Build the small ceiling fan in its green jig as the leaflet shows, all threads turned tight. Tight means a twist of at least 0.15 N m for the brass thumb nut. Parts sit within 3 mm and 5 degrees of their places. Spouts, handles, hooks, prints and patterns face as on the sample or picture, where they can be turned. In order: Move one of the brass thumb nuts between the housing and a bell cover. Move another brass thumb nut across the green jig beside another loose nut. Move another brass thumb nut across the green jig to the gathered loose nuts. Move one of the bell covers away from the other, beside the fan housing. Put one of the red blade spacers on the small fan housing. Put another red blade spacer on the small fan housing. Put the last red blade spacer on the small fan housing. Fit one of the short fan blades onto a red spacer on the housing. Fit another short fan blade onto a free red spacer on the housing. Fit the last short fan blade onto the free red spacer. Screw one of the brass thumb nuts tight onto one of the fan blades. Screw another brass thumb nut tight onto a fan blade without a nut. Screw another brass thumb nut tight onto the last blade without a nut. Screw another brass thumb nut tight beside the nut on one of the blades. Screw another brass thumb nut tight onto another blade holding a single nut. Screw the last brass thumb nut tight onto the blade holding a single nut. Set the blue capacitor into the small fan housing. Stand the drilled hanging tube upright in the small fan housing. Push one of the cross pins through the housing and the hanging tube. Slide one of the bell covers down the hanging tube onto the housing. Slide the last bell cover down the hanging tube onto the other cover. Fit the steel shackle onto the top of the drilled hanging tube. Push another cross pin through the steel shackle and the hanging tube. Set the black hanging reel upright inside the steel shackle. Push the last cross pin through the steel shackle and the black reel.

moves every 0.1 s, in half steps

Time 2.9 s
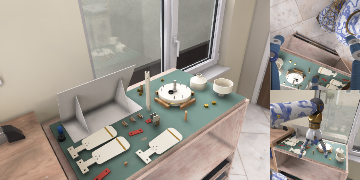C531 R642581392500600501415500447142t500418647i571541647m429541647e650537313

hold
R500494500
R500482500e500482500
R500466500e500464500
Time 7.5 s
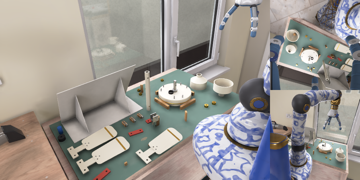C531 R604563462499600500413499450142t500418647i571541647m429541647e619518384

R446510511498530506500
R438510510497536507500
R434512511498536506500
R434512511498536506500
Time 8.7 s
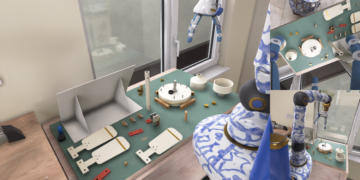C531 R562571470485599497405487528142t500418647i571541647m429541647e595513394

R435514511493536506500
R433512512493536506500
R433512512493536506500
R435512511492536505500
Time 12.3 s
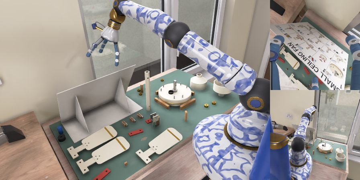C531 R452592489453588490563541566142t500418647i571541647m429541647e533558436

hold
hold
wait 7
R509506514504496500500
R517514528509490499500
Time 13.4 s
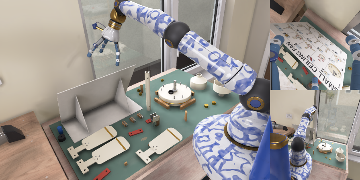C531 R453593491453588491562540568142t500418647i571541647m429541647e534558436

R525524540511486498500
R530530544513484499500
R536538551514480497500
R545546556517478496500
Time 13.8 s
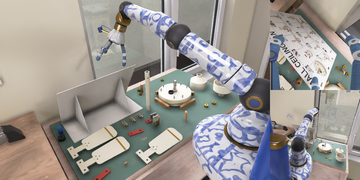C531 R460601501456590494552531579142t500418647i571541647m429541647e536561441

R549552556517480496500
R549550545517480496500
R546546537515482495500e501496496
R541542531512486496500e498494493
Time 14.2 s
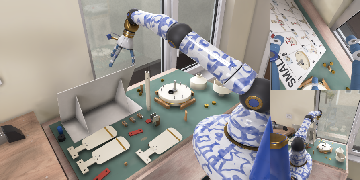C531 R469610510459591497542521588142t500418647i571541647m429541647e537561442

R535536525512488496500
R533528519511488498500
R528524517510490497500
R522522515507492498500
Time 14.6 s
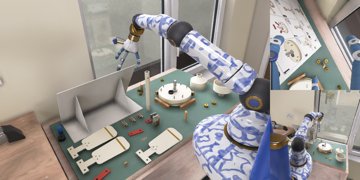C531 R477618515461592501534513593142t500418647i571541647m429541647e537559441

R513512510
R506504502501500498500
hold
hold
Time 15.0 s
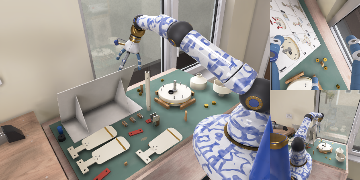C531 R478619516461592502533512594142t500418647i571541647m429541647e538559441

hold
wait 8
R503504510502498501500t500503500i498499500m502499500
R508510518t500505500i496498500m504498500
R511514521504496500500i496498500m504498500
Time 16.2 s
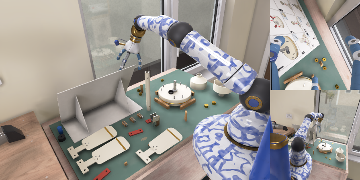C531 R478619517461592502532511594142t500420647i570540647m430540647e538560443

R509512521t500504500i495497500m505497500
R510510519504496500500t500503500
R512514520t500506500i497498500m503498500
R510514519504496500500t500508500i497498500m503498500
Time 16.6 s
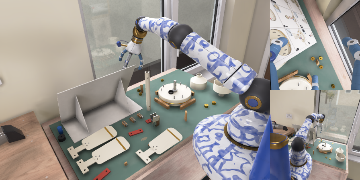C531 R481623522462592504530508595131t500426647i564537647m437537647e539563446

R511514517t500504500i495497500m505497500
R511514517505496498500t500506500i497498500m503498500
R511514517505496498500t500502500i495497500m505497500
R512514518503496499500t500507500
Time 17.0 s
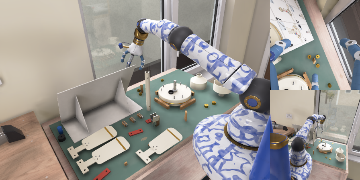C531 R483626526463593506527505596119t500434647i559534647m441534647e540566448

R513516516503496499500t500507500i495497500m505497500
R513518516504496500500
R514518514504494500500t500501500i495497500m505497500
R514518514505494498500t500504500
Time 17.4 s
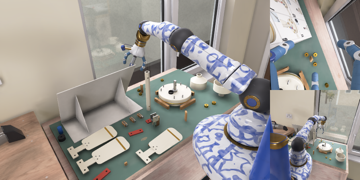C531 R485629529463593507524503597108t500440647i555531647m445531647e541568450

R514518514505494498500t500502500i495497500m505497500
R515520512503494497500t500507500
R515520512503494499500t500503500i495497500m505497500
R514520514504496500500t500506500
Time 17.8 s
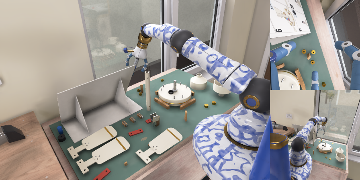C531 R489634532464593507519499598096t500445647i549528647m451528647e542570452

R515520512505496498500t500502500i496498500m504498500
R515520510503494497500t500506500i496498500m504498500
R516522513503494497500t500507500i496498500m504498500
R515522512505494498500t500507500i496498500m504498500
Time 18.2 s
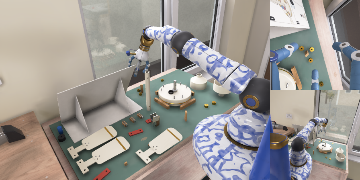C531 R492638534465593509516497599087t500449647i545526647m455526647e543572454

R515522510505494498500i496498500m504498500
R515520510503492499500t500504500i496498500m504498500
R515520510503492499500t500505500i496497500m504497500
R515522510505494498500t500505500i496497500m504497500
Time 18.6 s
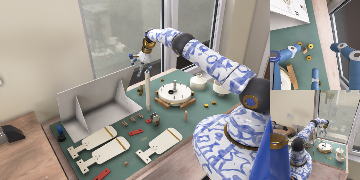C531 R495643537466594510510493599075t500457647i540523647m460524647e544574455

R514522508505494498500t500506500i494496500m506496500
R514522508503494497500
R515522510503494497500t500506500i495497500m505497500
R513522510505494498500i495497500m505497500
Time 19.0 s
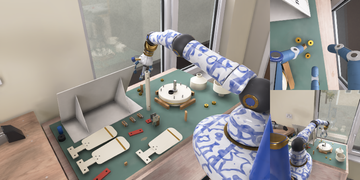C531 R498648539468594511505490599062t500463647i535520647m465520647e545576456

R513522510505494498500t500506500i495497500m505497500
R514522508503494497500i495497500m505497500
R512522509503494497500t500505500i495497500m505497500
R510522506503494499500i495497500m505497500
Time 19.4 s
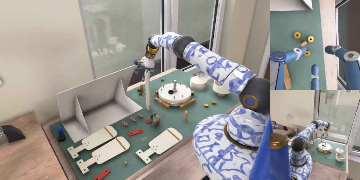C531 R501653541469594512500487599049t500469647i529517647m471517647e546578457

R509522506504492500500t500504500i495497500m505497500e497512501
R509522506505492498500t500503499i497498499m503498499
R507522505503494497500t500509497i490494496m510494496
R507522505503494497500t500501500i498499500m502499500
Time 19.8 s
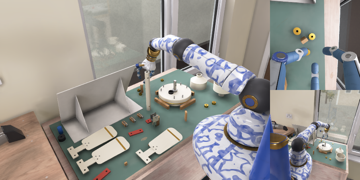C531 R503658542470594513495485599037t500475646i523513646m477513646e545581458

R505524504
R504526501503498499500
R502526501
R500516500
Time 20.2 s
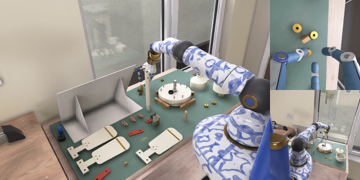C531 R504663543470594514493483598036t500474647i523513647m477513647e545584459

hold
hold
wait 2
R501510498
R501524498
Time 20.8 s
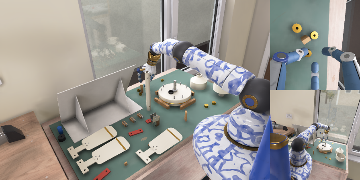C531 R504665543470594514493483598037t500474647i523513647m477513647e545584459

R500532500
R500532500
R501526498
R500518500
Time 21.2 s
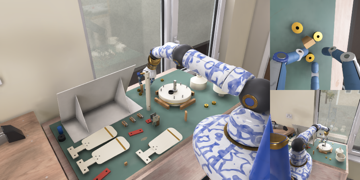C531 R504670543470594514493483598037t500474647i523513647m477513647e545588459

R502510501
hold
hold
Rt500503500i497499500m503498500
Rt500505500i495497500m505497500
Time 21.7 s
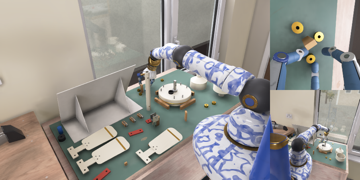C531 R504672542470594514493483598034t500476647i522513647m478513647e546589460

hold
Rt500505500i495497500m505497500
Rt500502500i496498499m503498499
Rt500504499i495497498m505497498
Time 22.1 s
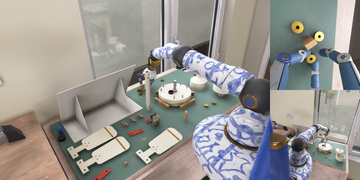C531 R504672543470594514493483598023t500480647i516509647m483510647e546589460

Rt500503499
Rt500504499i497498499
hold
Rm503496499
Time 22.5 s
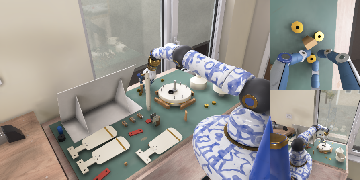C531 R504672543470594514493483598019t500481647i513507645m484511646e546589460

hold
hold
hold
hold
hold
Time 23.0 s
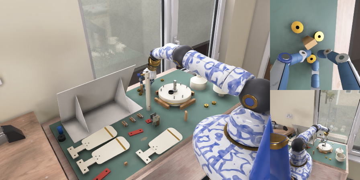C531 R504672543470594514493483598019t500481647i513507645m484510647e546589460

R500484500
R503466499
R519454495
R541448488498500499500
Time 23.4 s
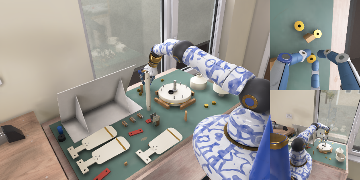C531 R507665542470594514493483598019t500481647i513507645m484510647e545583458

R565446482
R582448476m503496498e511416478
R593454472498500499500
R593460470
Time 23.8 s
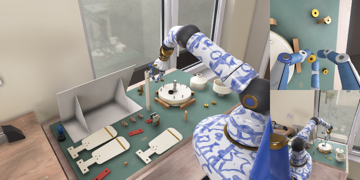C531 R524655537470594514493483598019t500481647i513507645m484510647e548566454

R599464468
R597468465
R598478459
R599488455e534452485
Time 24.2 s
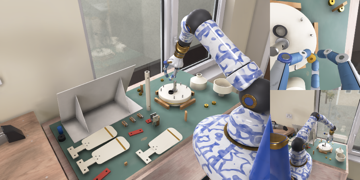C531 R545649529470594514493483598019t500481647i513507645m484510647e556551450

R596498452e531460486
R593508448
R592516446
R589524447500500500500
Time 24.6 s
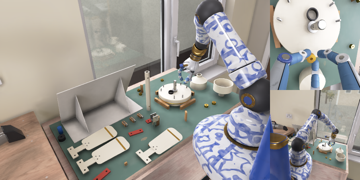C531 R565652518470594514493483598019t500481647i513507645m484510647e564543448

R584534451
R578542455500500500500
R564544463503500499500
R553546469e525514518
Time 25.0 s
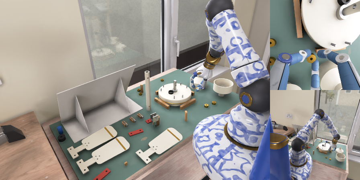C531 R579659510470594515493482598019t500481647i513507645m484510647e574541450

R538546479
R524544488500500500500
R511536494
R503528497
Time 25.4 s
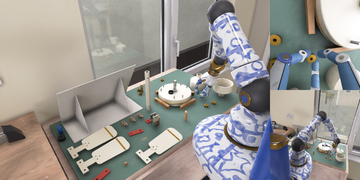C531 R585670506470594516493482598019t500481647i513507645m484510647e577546454

R500514500
Rt500504498m502496498
hold
hold
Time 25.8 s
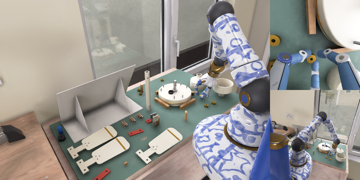C531 R585671506470594516493481598019t500482646i513507645m483510646e577547455

R500500500
hold
R500504500
R500508500
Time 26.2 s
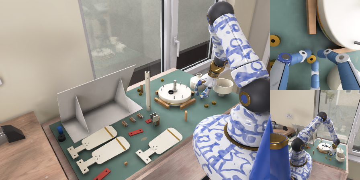C531 R585671506470594516493481598019t500482646i513507645m483510646e578547455

R500510500
R500510500
R498508499
R500500500
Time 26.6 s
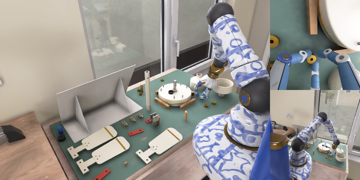C531 R585673506470594516493481598019t500483646i513507645m483510646e578548456

Rt500502499i499500499m504495498
hold
hold
hold
hold
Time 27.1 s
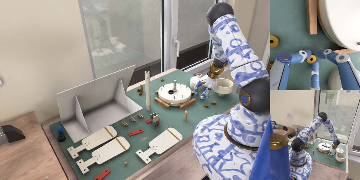C531 R585673506470594516493482598018t500482646i512507644m483510646e578548456

R500496500m503496499
Rt500501499m502498499
R498496499t500500499m500501500
Rt500499500i501501500m499501500
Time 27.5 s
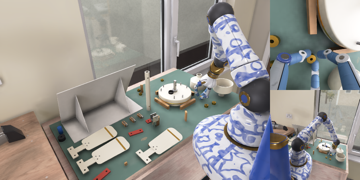C531 R584672506470594516493481598019t500481646i512507644m483511647e578548456

Rt500498500i502501500m498501500
Rt500498500i503502500m498501499
Rt500496500i504502500m497501499
Ri506503501m497501500
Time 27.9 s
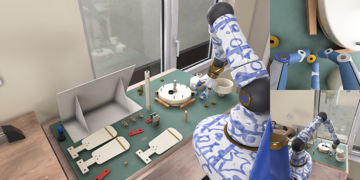C531 R584672506470594516493481598024t500479646i514509644m481512646e578548456

R500496500t500500501i504502503m501499501
R500482500t500502500i499499501m503497499
R499466502t500500501i501501502m501499501
R488452508t500501500i499499500m502499500
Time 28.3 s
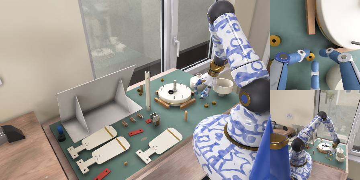C531 R584669506470594516493481598026t500478646i517510646m482510646e577545454

R474444518498504499500t500504499i496497498m505497498
R451442532498506499500t500501500i499499500m502499500
R434446543498508499500i502501500m499500500
R423452549498508499500i503502501
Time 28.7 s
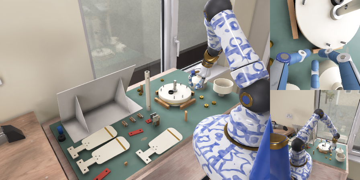C531 R575657513471594516497482598022t500480646i516509646m484509646e571541448

R418460552498506499500t500499501i503502501m498501501
R409466551498506499500e448520495
R410474549500508500500t500498500i502501500m498501500e449524497
R405480545499508502500t500499500i501501500m499501500e452528501
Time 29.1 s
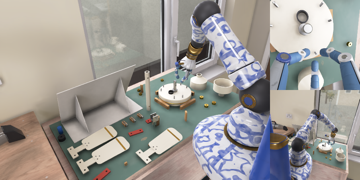C531 R556649523472595516502484599027t500479647i519511647m481510647e560545447

R402486541499506502500t500498500i502501500m498501500
R398494535502506501500i501501500m499501500
R398500529502508501500t500498500i502501500m499501500
R396506524502508501500i501501500m499501500
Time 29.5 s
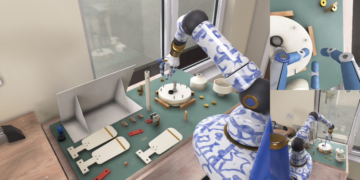C531 R537647530473595517506484599030t500477647i520511647m480511647e551552448

R396512524502506501500t500498500i501501500m498501500
R395514521502506501500t500499500
R398516520501508503500t500499500i502501500
R403520518501508503500t500499500
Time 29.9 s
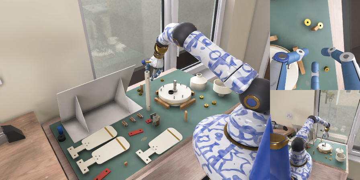C531 R515650535474595518511484598034t500475647i521512647m478512647e542564449

R407522517502506501500m499501500
R416526517504506501500t500499500
R432530514504506501500
R453536512
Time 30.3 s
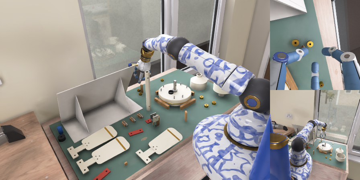C531 R494655539475595520517483597036t500474647i523513647m477513647e538579452

R471540508502502501500
R488534504
R497526503501502503500
R501514503
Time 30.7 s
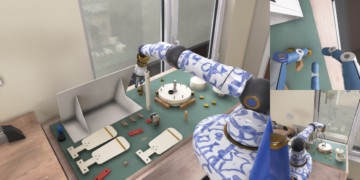C531 R490663540475594521518483597037t500474647i523513647m477513647e538587454

hold
hold
hold
R501512498
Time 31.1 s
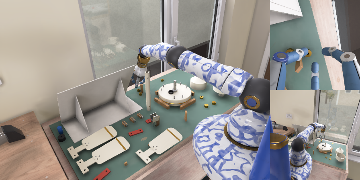C531 R490664540475594522518483597037t500474647i523513647m477513647e538587454

R503524499
R503532499
R500532500
R500526500
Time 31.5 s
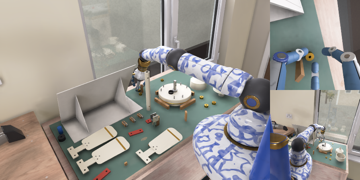C531 R491670540475594521518483597037t500474647i523513647m477513647e538590454

R500520500
hold
hold
R500502500t500503500i498499500m503498500
Rt500505500i496498500m504497500
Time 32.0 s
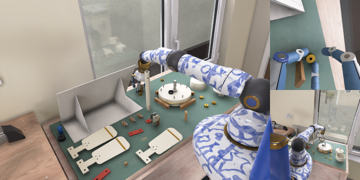C531 R491672540475594521518483597034t500476647i522513647m479513647e539592455

Rm504497500
Rt500505500i496497500m504497500
Ri496497500m504498500
Rt500503499i496498498m504498498
